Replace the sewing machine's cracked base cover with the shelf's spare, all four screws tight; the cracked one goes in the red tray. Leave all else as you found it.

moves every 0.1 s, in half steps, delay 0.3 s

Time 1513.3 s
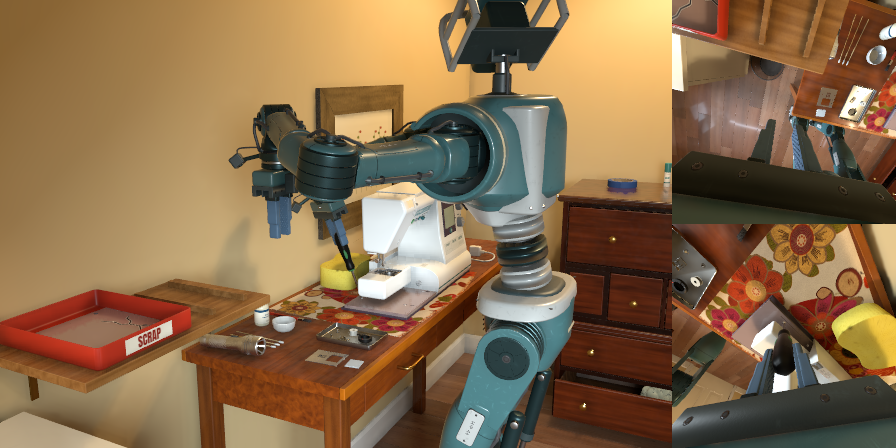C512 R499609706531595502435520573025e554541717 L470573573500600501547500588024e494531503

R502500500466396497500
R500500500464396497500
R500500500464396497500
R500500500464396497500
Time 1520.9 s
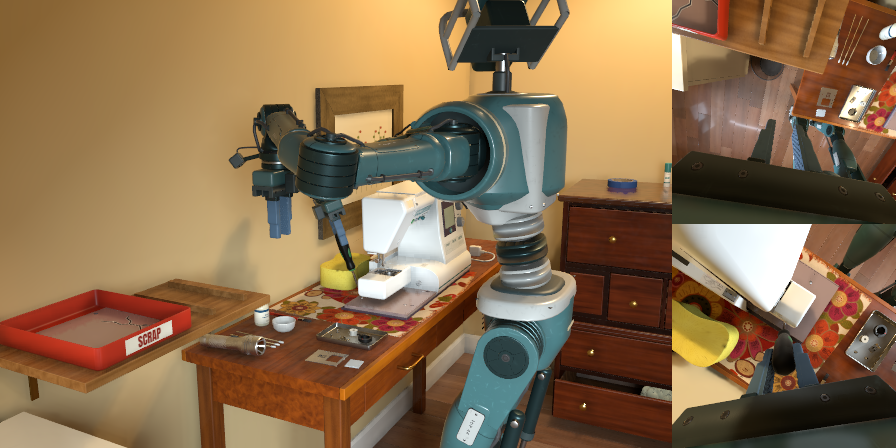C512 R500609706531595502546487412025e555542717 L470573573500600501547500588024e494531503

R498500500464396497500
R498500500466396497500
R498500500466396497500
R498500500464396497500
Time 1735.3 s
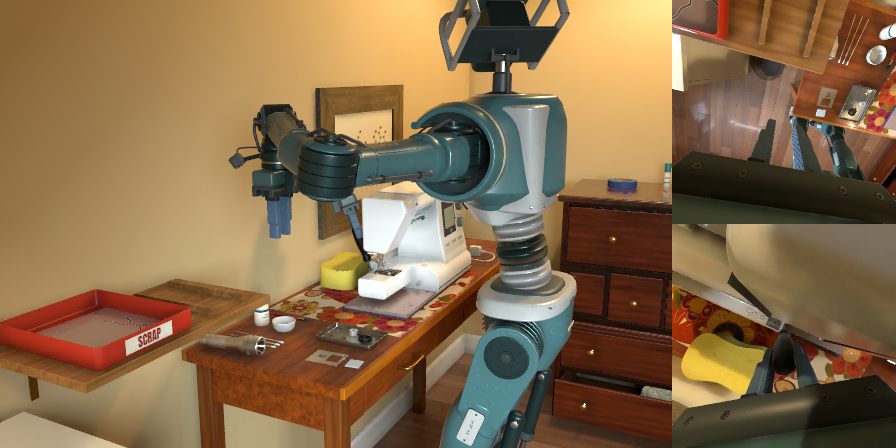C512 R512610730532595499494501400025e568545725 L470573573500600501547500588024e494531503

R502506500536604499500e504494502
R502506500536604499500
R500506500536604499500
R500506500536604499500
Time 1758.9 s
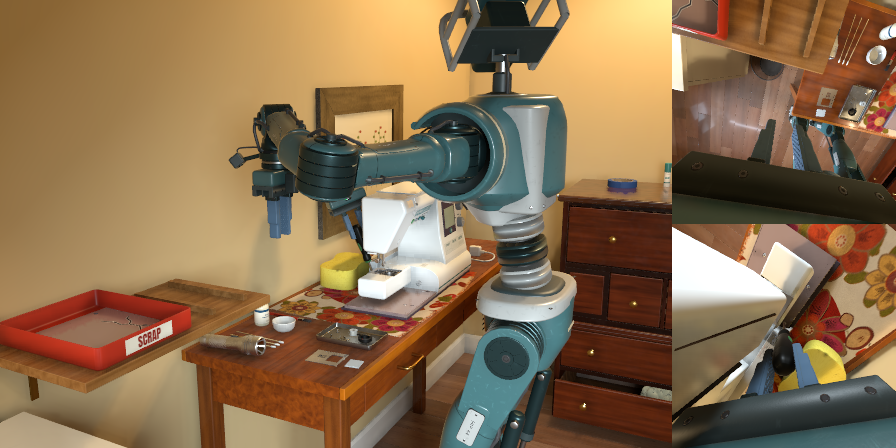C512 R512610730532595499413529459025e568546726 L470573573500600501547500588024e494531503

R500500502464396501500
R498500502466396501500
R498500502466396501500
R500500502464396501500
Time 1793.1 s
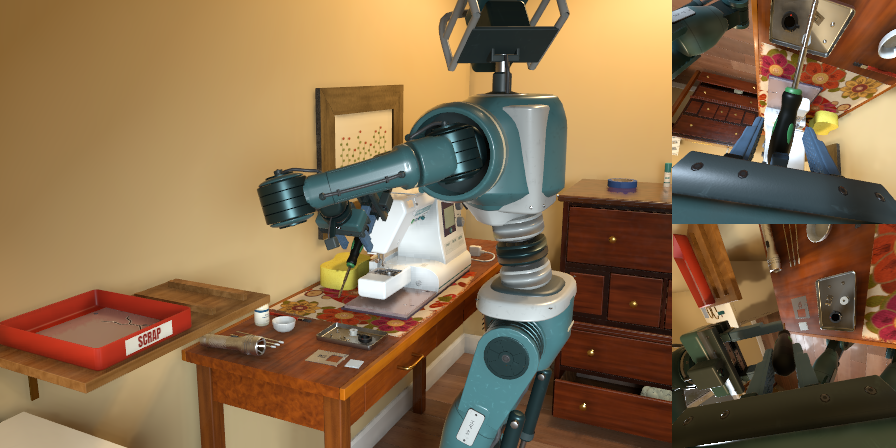C512 R510591648467571438534571562025e586553731 L508597644533572561412500547050e476549538

L500500500500500500460
L500500500500500500460
L500500500500500500464
hold
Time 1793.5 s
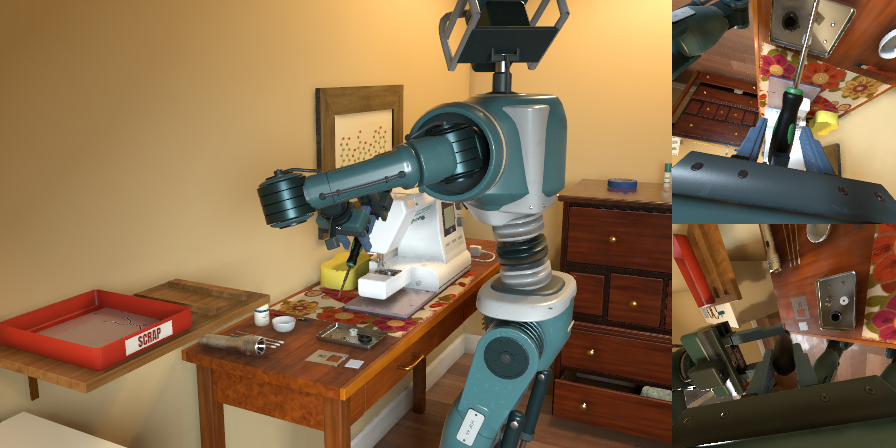C512 R510591648467571438534571562025e586553731 L509597644533572561412500547041e476549538

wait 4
R500500500500500502520
hold
hold
R500500500
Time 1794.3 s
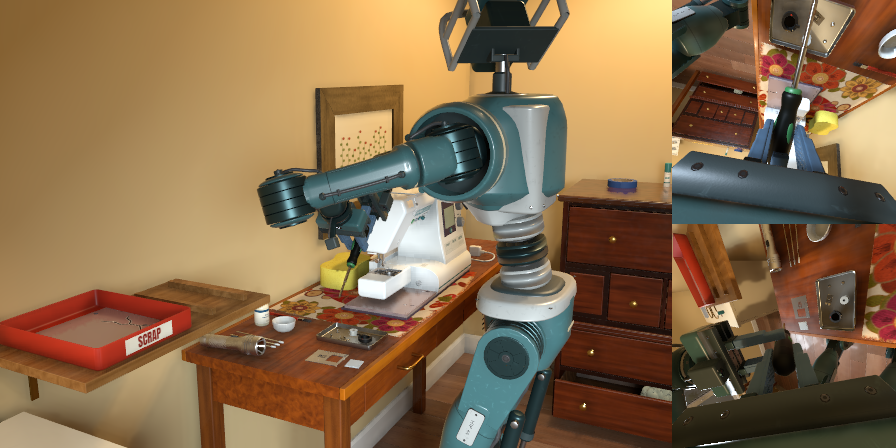C512 R510591648467571438534571562025e586553731 L508597644533572561412500547029e476549538

hold
hold
R507486511
R519462532
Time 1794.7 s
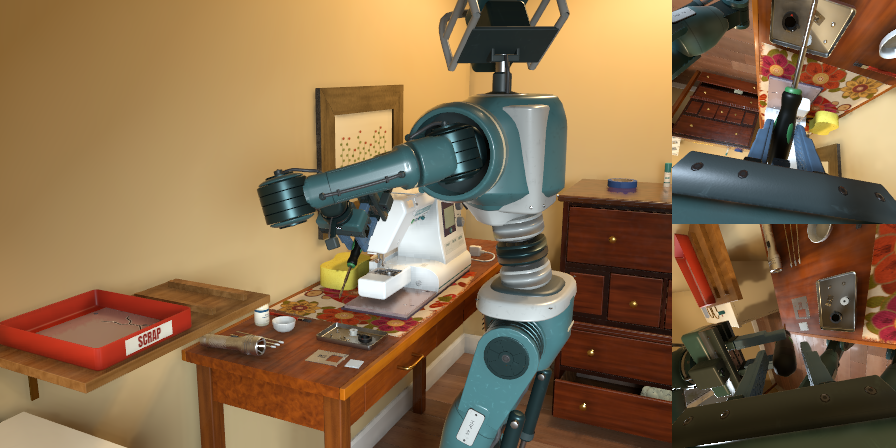C512 R510591648466571438533571562045e586553731 L509597644533572561412500548029e476549538

R527444550
R529438554
R529440554500500498500
R527440554
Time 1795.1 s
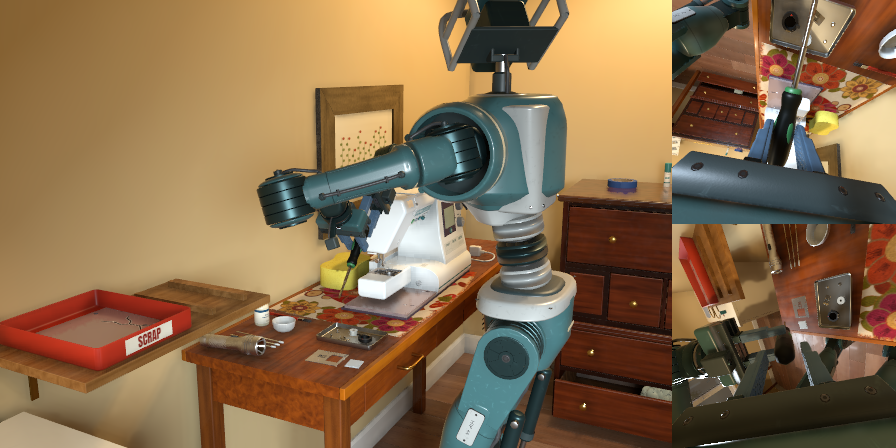C512 R514584654466571438533571562045e592549733 L509597644533572561412500548029e476549538

R529440554
R529440554
R522454540
R510478517
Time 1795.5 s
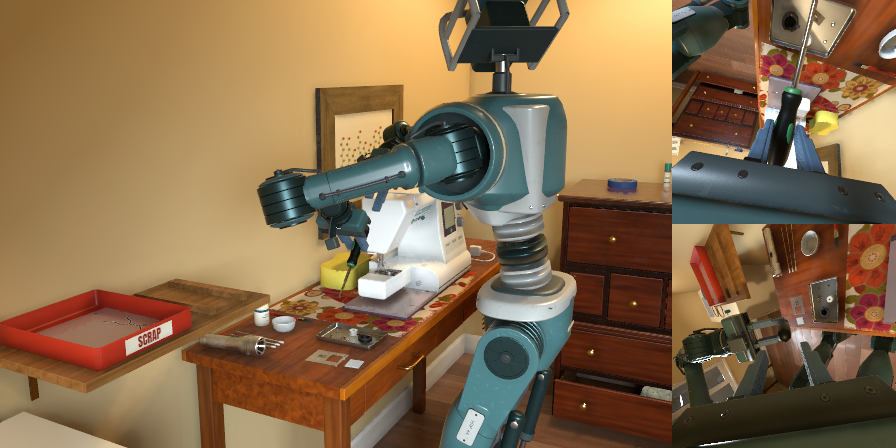C512 R520570666466571438534571562045e604542735 L509597644533572561412500548029e476549538

hold
hold
hold
L478522500485500507500
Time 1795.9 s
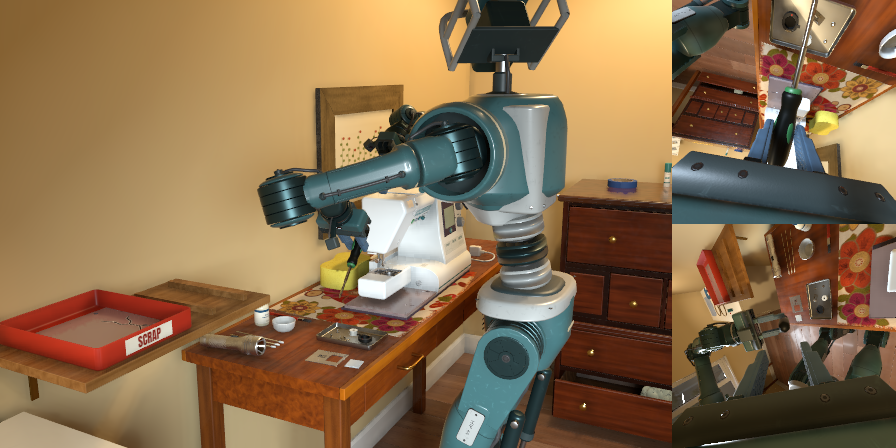C512 R523564671466571438534571562045e608540735 L509597644533572561412500547029e476549538

R500500500 L456544500471498515500
L448552501467498517500
L446552499468498519500
L446552499466498519500
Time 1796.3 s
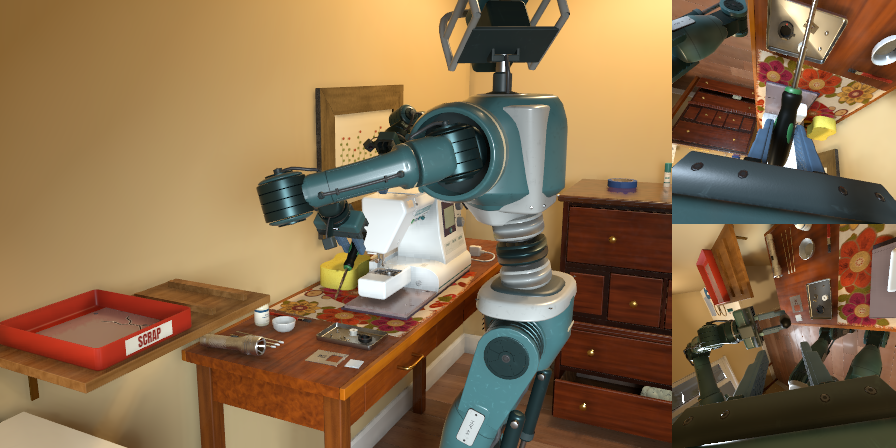C512 R523564671466571438534571562045e608540735 L504602644529580553412500547029e475548542

L446550499465498517500
L448550499467498517500
L448550499468498519500e500494566
R500500500 L450550499468498519500e502494570
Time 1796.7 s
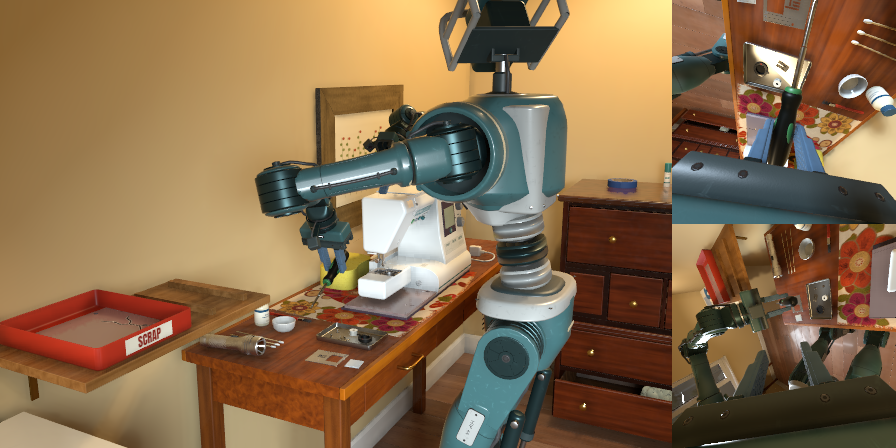C512 R523564671467571438534571562045e608540735 L492613644517594531411501546029e473547554

L454550498467498517500
L464554499475500512500
L474556500487500509500
L486556499494500505500
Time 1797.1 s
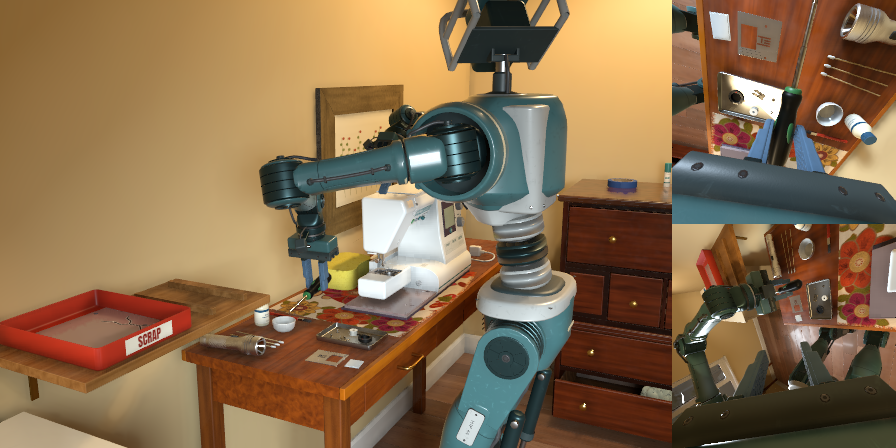C512 R523565671467571438534571562045e608540735 L482623644505599510411500545029e473546565

L496550498
L500536500
L500520500
hold
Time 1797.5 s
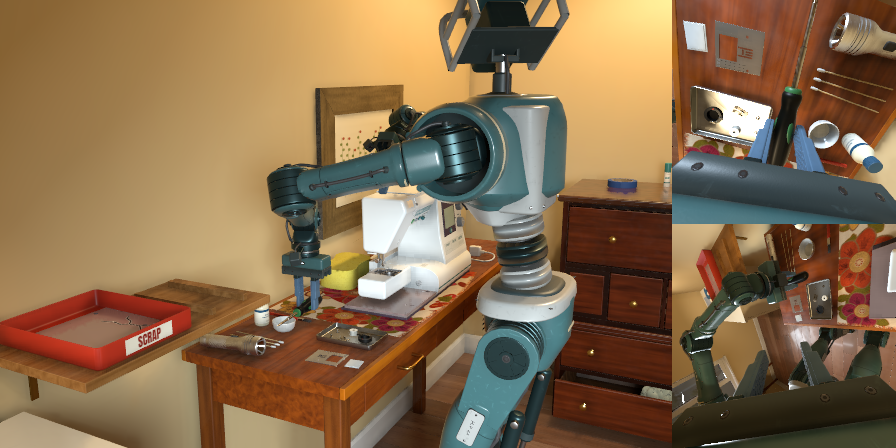C512 R523564671466571438534571562045e608540735 L478637644500600500411500545029e476553575

L502502500
hold
hold
hold
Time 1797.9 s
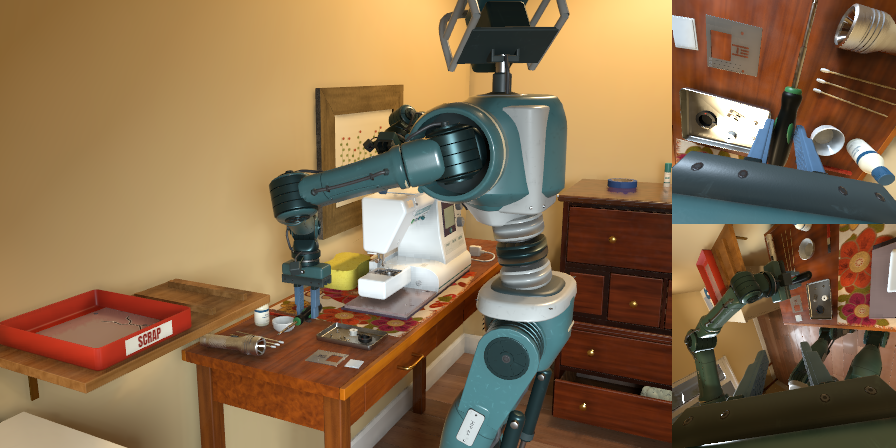C512 R523564671467571438534571562045e608540735 L478639644500600500411500545029e477554575

L492512503
L484524505
L484528505e507510513
L488526503
L494524501
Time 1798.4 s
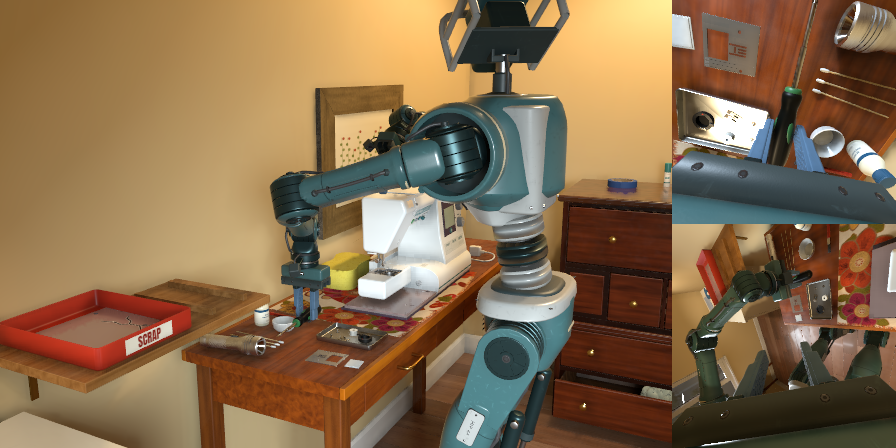C512 R523564671466571438534571562045e608540735 L477641644500600500411500545029e477555575

L498522500
L498520500
L500520500
L500512500
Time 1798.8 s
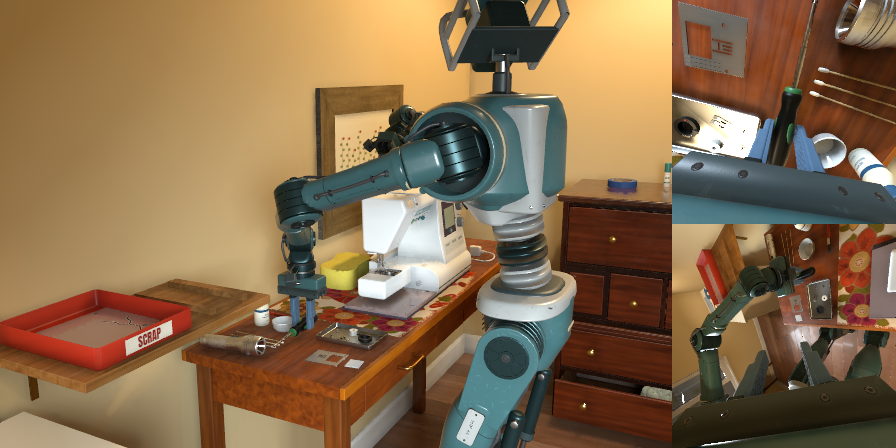C512 R523564671467571438534571562045e608540735 L474648644500600500411500545029e479558578

hold
hold
L500500500
L500502500
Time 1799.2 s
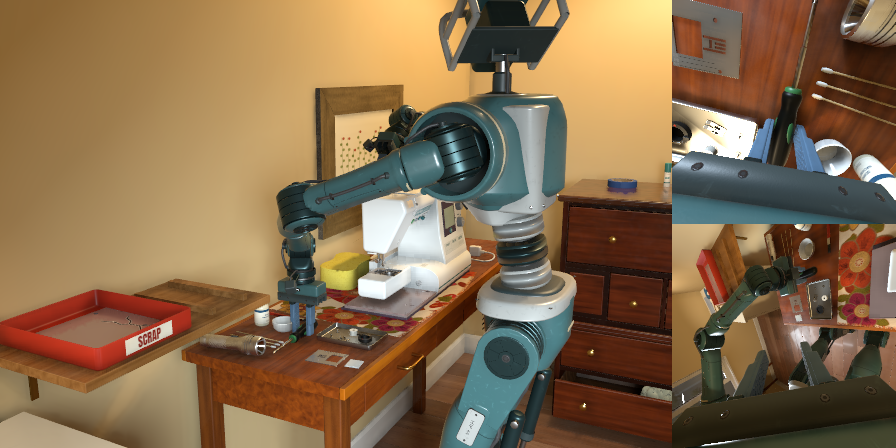C512 R523564671467571438534571562045e608540735 L474650644500600500411500545029e480560578

hold
hold
L500500500
hold
hold
L500502500
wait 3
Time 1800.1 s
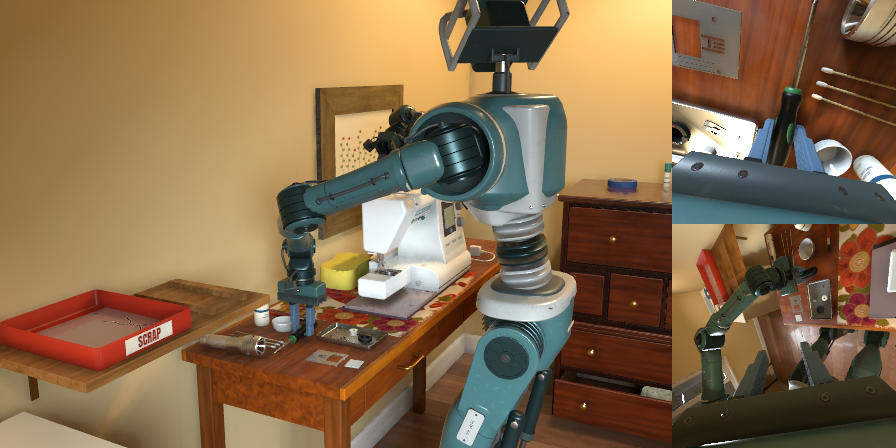C512 R523564671467571438534571562045e608540735 L474651644500600500411500545029e480560579

L500502500
hold
hold
hold
L502502500
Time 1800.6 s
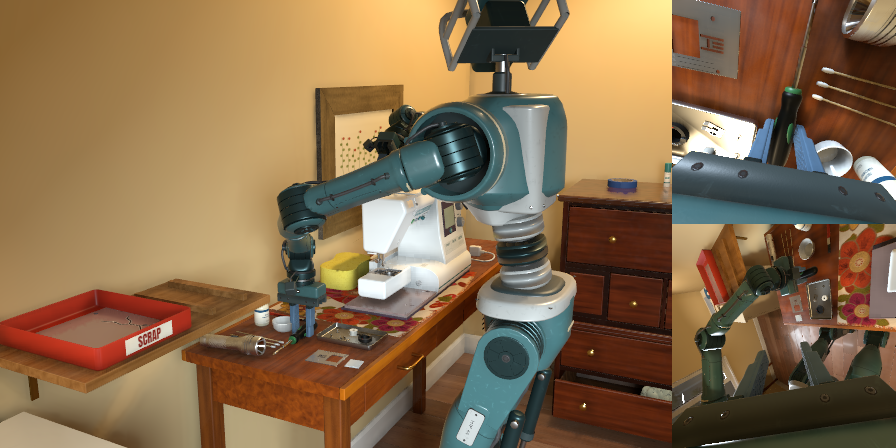C512 R523564671467571438534571562045e608540735 L474651644500600500411500545029e480561579

hold
L500502500
hold
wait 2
L500502500
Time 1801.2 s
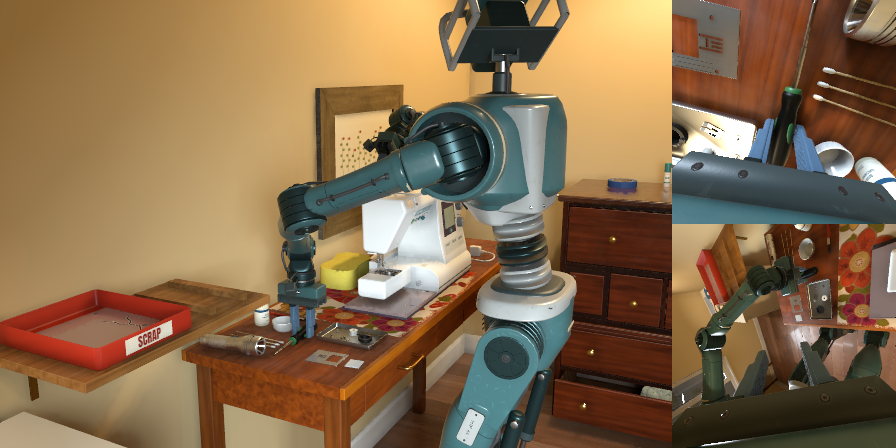C512 R523564671466571438534571562045e608540735 L474652644500600500411500545029e480561579

hold
hold
L500504500
hold
L500506500
hold
hold
L500502500
L500500500500500500510
L500500500500500500509
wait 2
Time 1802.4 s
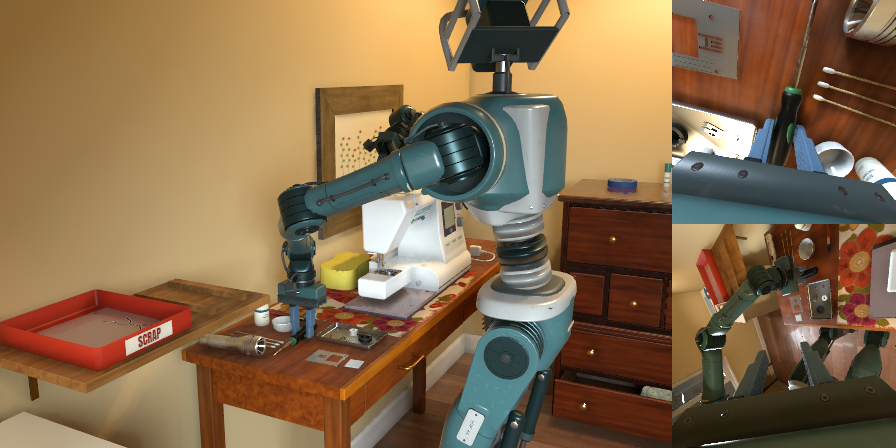C512 R523565671467571438534571562045e608540735 L474652644500600500411500545030e480561579

L500498500
L500482500
L500464500
L500456500
L500454500e487468493
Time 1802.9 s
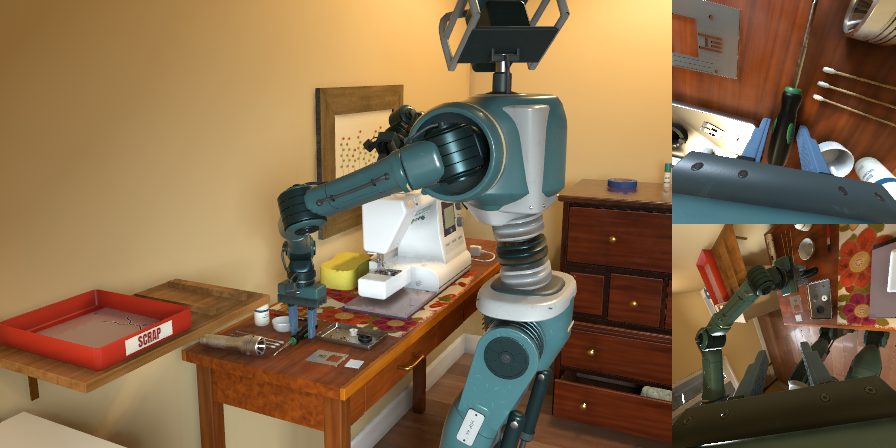C512 R523564671467571438534571562045e608540735 L474651644500600500411500545038e480560578

L504442498
L508428495
L509420493
L510422495
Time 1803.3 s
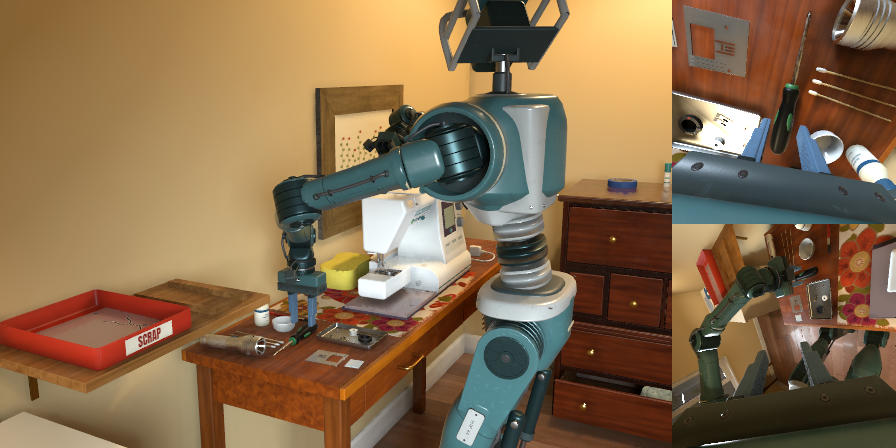C512 R523564671466571438534571562045e608540735 L475641644500600500411500545038e477554576

L506452497
L502484498
hold
hold
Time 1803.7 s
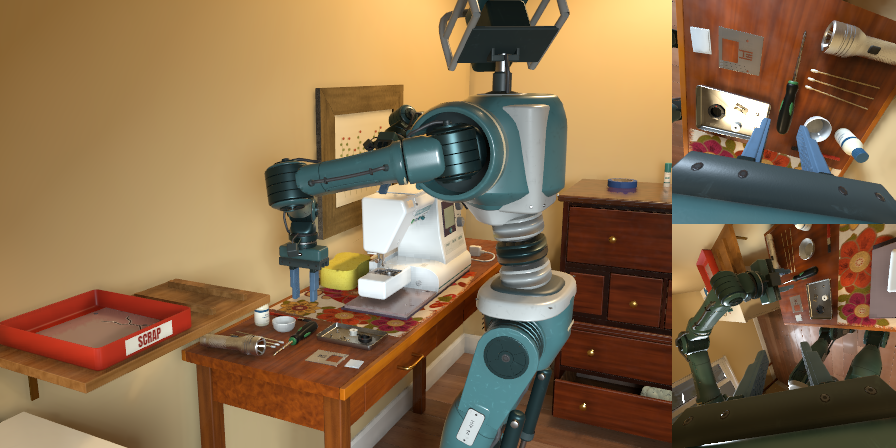C512 R523564671467571438534571562045e608540735 L476626643500600501411500545038e475547572

hold
hold
L500502502
hold
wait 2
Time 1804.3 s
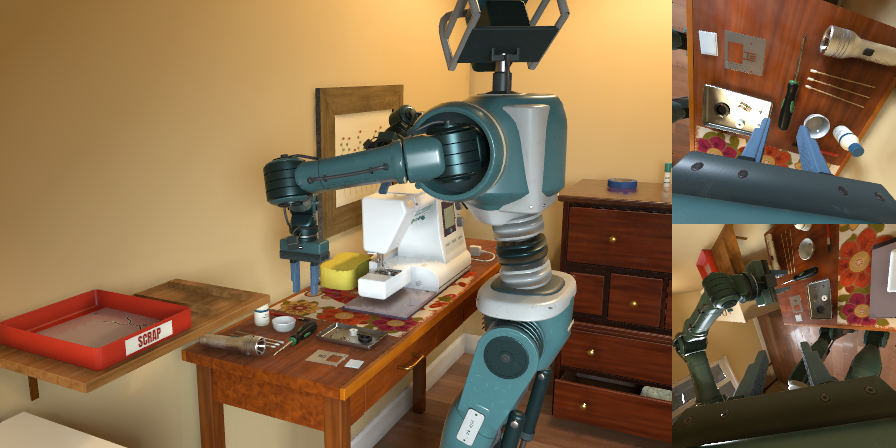C512 R523564671467571438534571562045e608540735 L477624643500600500411500545038e474546572

R510500497 L507470487e493474487
R520500494500500500503 L514438475
R524500494 L517424468
R524500494 L519428464500500500503
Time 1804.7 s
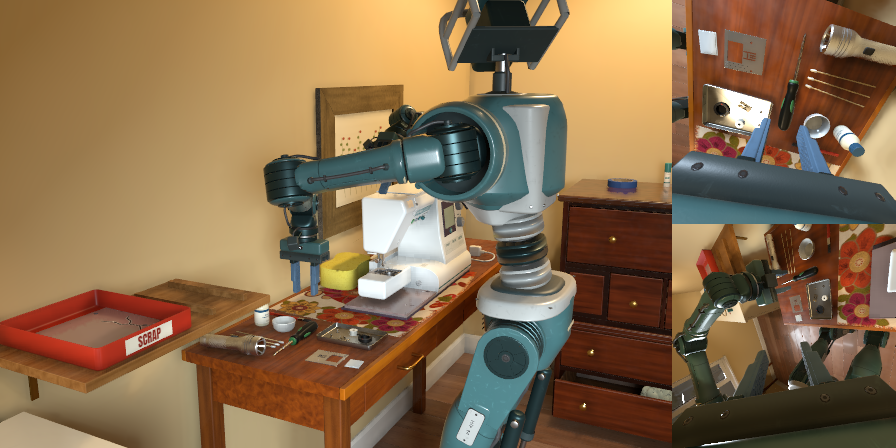C512 R523565671467571438534571562045e609540735 L477622642500600500411500545038e474544571

R522500494 L518436456
R522500494500500500503 L523442446498500500508
R522500494 L530450433
R524498494 L533458423498500498504
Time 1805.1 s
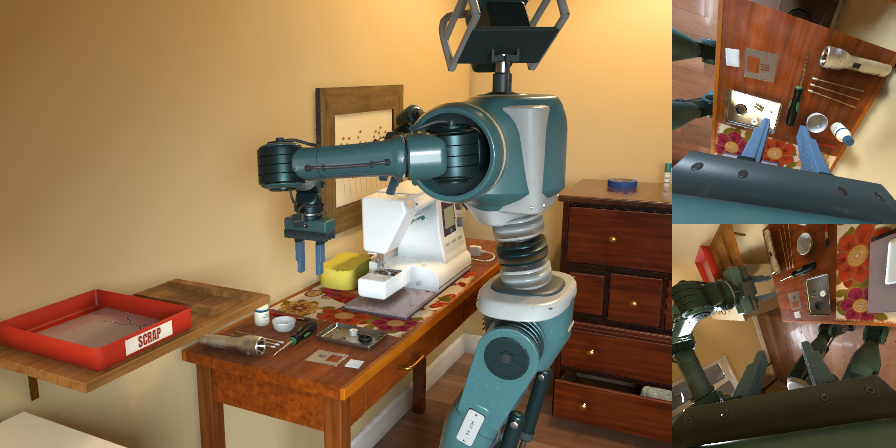C512 R528565669466571438534571562048e614539735 L481607635500600501411499545041e472536561

R523498492 L533462419e507474421
R521500492500500500504 L535464419500500500505e513472421
R522502494 L535464417
R524502494 L535464417498500498505
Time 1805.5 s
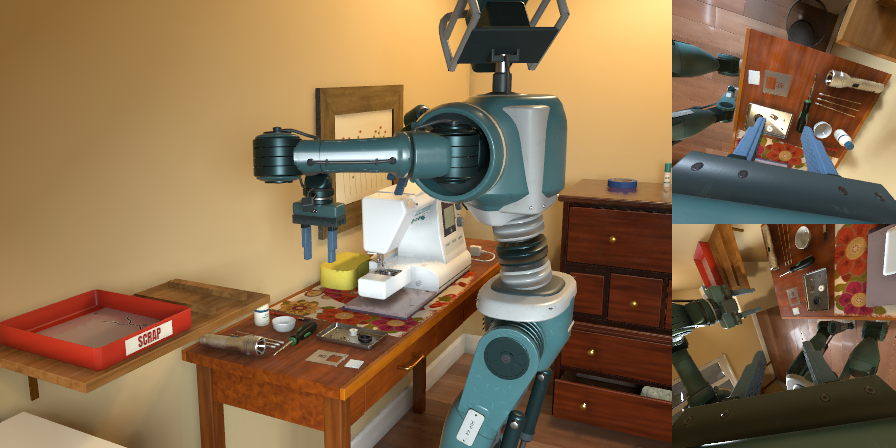C512 R533564668466571438534571562051e619537734 L488597619500600500411500545050e473531546

R524498494 L531464425
R524500494500498500503 L528472433
R522500494 L520480454
R522500494 L510490477
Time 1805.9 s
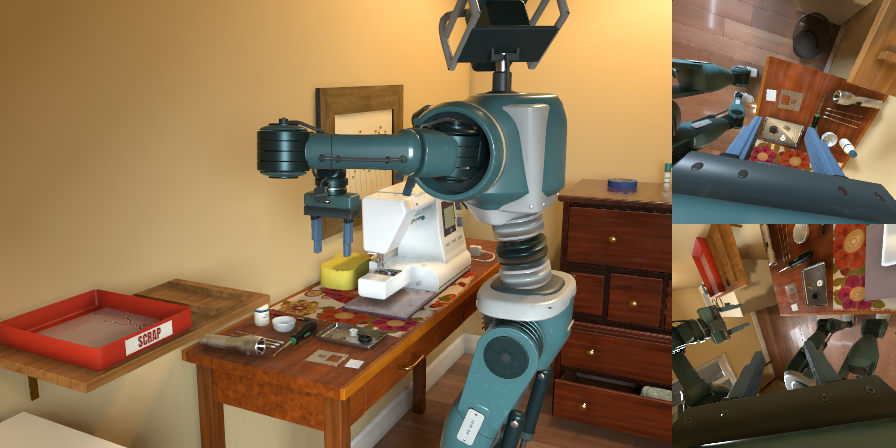C512 R538564667466571438534571562055e624536733 L496589601500600501411500545060e478527529

R522500494 L503496492
R520500494
R514500497 L500500498
hold
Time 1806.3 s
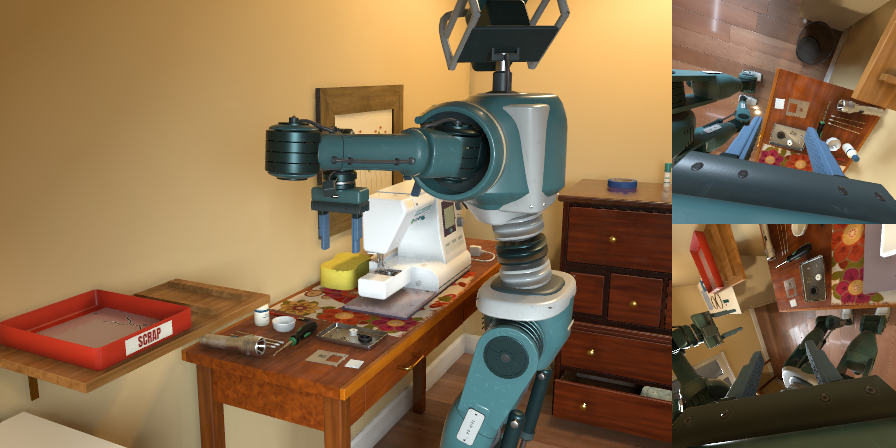C512 R543564665466571438533571563058e629535732 L499586595500600500411500545060e481526522

L500500500
hold
hold
hold
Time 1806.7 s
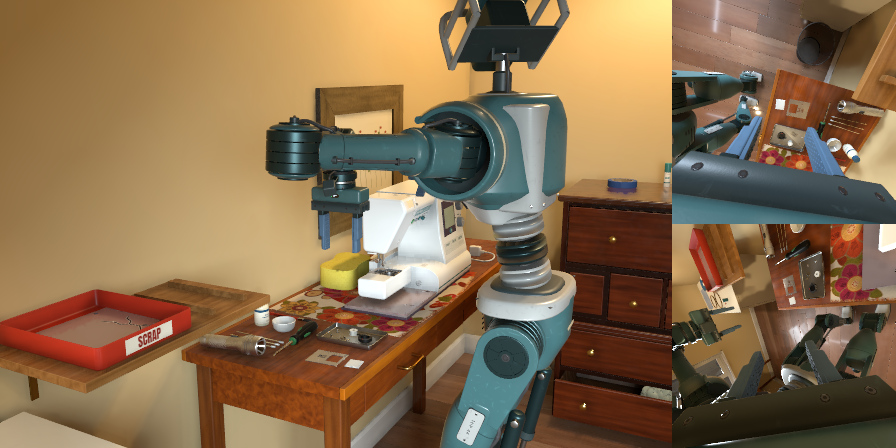C512 R545564665466571438533571563058e631534731 L499586594500600500411500545060e481526522

hold
hold
hold
hold
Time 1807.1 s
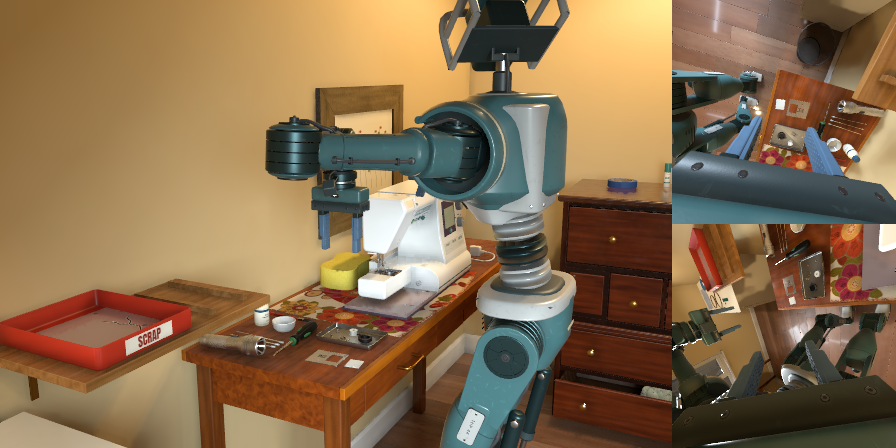C512 R545564665467571438533571563058e630534731 L499586594500600500411500545060e481526522

hold
hold
hold
hold
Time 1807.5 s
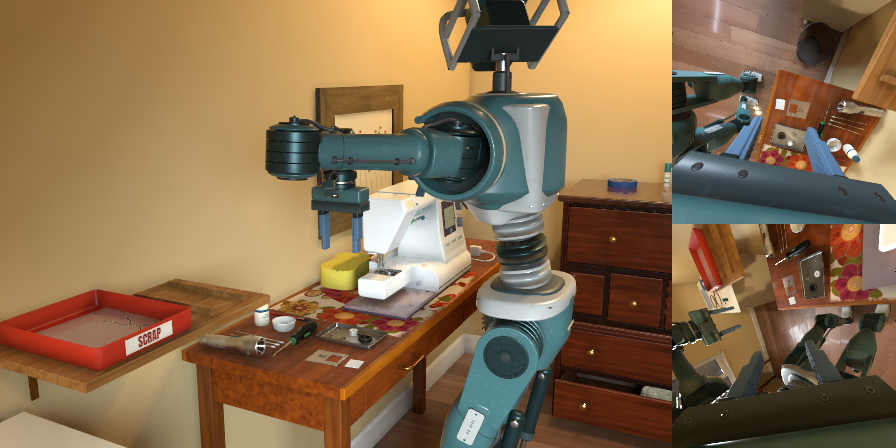C512 R545564665467571438533571563058e630534731 L499586594500600500411500545060e481526522

done
